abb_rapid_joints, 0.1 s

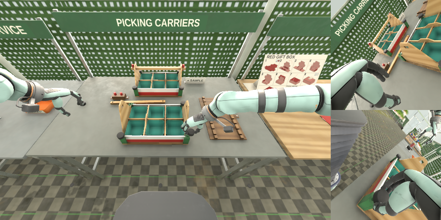R joints 90 68 -97 117 122 -38 -30, 402 -115 121, 0 0 -100, 0 100 0, 28, tips 12 17 105, 18 57 106, 3 58 105. L joints 40 109 -35 121 109 -50 28, 438 361 241, 0 0 -100, -94 34 0, 45, tips 13 -11 105, 18 -68 106, 3 -68 105. Torso joints 251. Base. Head 0 42. Camera 137 1 575, 66 0 -75, 0 -100 0
T_ROB_R: MoveAbsJ [90.3,68.0,-97.2,117.1,122.3,-38.2,-29.8], vmax, fine, tool0;
T_ROB_R: g_MoveTo 28.0;
T_ROB_R: Set_thumb [12.5,17.1,104.7];
T_ROB_R: Set_index [17.7,57.4,105.7];
T_ROB_R: Set_middle [3.3,58.0,105.3];
T_ROB_L: MoveAbsJ [40.1,109.0,-34.9,121.3,109.3,-50.3,28.4], vmax, fine, tool0;
T_ROB_L: g_MoveTo 44.6;
T_ROB_L: Set_thumb [12.5,-10.7,104.6];
T_ROB_L: Set_index [17.8,-68.0,105.6];
T_ROB_L: Set_middle [3.1,-67.8,105.0];
Set_torso [251.1];
Set_base [0.0,0.0,0.0];
Set_head [-0.1,42.0];

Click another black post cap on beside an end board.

T_ROB_R: MoveAbsJ [88.8,65.0,-98.4,115.4,119.5,-35.4,-29.6], vmax, fine, tool0;
T_ROB_R: g_MoveTo 13.4;
T_ROB_R: Set_thumb [13.4,24.8,103.5];
T_ROB_R: Set_index [17.5,52.7,104.8];
T_ROB_R: Set_middle [3.5,55.9,105.4];
T_ROB_L: MoveAbsJ [39.7,108.3,-35.2,121.2,108.2,-50.2,28.8], vmax, fine, tool0;
T_ROB_L: g_MoveTo 45.1;
T_ROB_L: Set_thumb [12.6,-10.7,104.7];
T_ROB_L: Set_middle [3.2,-67.9,104.9];
Set_torso [255.5];
